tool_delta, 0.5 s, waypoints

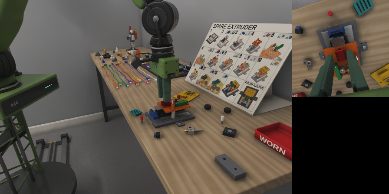R 43 251 572, 1 100 0, -33 0 94, 26. Base. Camera 317, -3 38 92, 100 7 0

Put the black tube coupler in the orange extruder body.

R543438503500501530500 B500500500
